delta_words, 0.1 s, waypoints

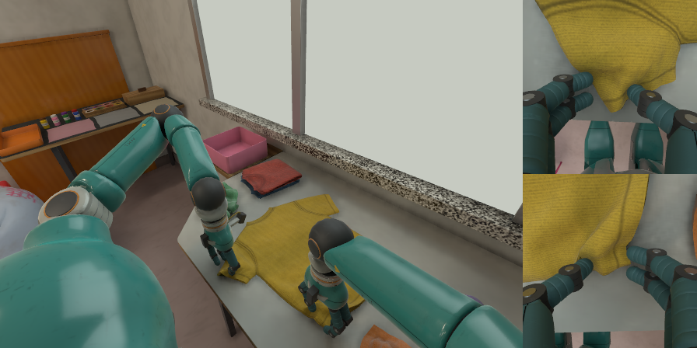R 84 572 294, -1 100 0, 63 1 -77, 33, tips 0 -26 146, 12 25 147, -12 25 147. L -139 573 436, 0 100 0, 64 -1 -77, 34, tips 0 26 146, 12 -25 147, -12 -25 147. Base. Camera 598, -4 56 83, 100 8 0

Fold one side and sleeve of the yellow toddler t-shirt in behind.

R up 2 open 1t500500500i500500500m500500500 L right 1 up 1 tipleft 1 open 1t500500500i500500500m500500500 B500499500
